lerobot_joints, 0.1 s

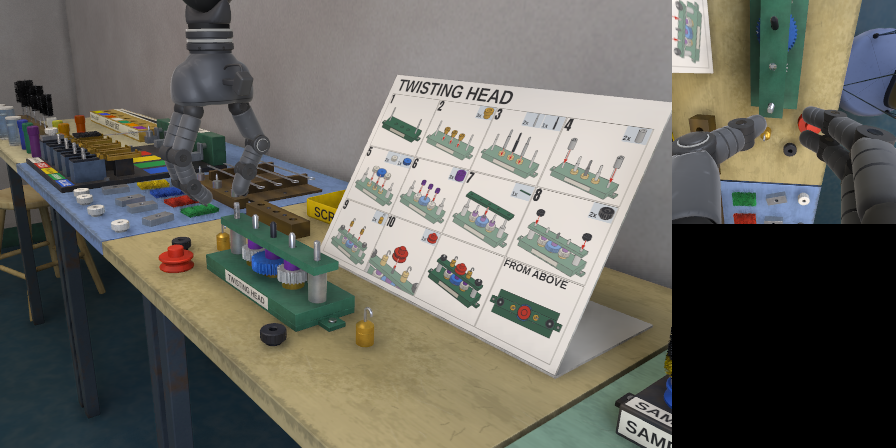R joints 124 7 -108 115 -64 25 10, 571 136 122, 0 -2 -100, -99 -14 0, 39, tips 0 -32 177, 15 30 178, -15 30 178. Torso joints 467. Base. Camera 316 -657 334, 46 83 -31, 88 -48 0
{"j1.pos": 124.5, "j2.pos": 6.9, "j3.pos": -107.8, "j4.pos": 115.2, "j5.pos": -64.3, "j6.pos": 25.3, "j7.pos": 10.2, "grip.pos": 26, "thumb_x.pos": 0.0, "thumb_y.pos": -32.0, "thumb_z.pos": 176.6, "index_x.pos": 15.2, "index_y.pos": 30.1, "index_z.pos": 177.6, "middle_x.pos": -15.2, "middle_y.pos": 29.9, "middle_z.pos": 177.7, "t1.pos": 466.5, "forward.pos": 0.0, "left.pos": 0.0, "turn_left.pos": 0.0}

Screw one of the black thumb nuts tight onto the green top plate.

{"j1.pos": 122.8, "j2.pos": 2.0, "j3.pos": -106.5, "j4.pos": 112.9, "j5.pos": -63.8, "j6.pos": 24.2, "j7.pos": 13.4, "grip.pos": 26, "thumb_x.pos": 0.0, "thumb_y.pos": -32.0, "thumb_z.pos": 176.8, "index_x.pos": 15.2, "index_y.pos": 29.6, "index_z.pos": 177.5, "middle_x.pos": -15.2, "middle_y.pos": 30.5, "middle_z.pos": 177.7, "t1.pos": 466.8, "forward.pos": 0.0, "left.pos": -0.1, "turn_left.pos": 0.0}
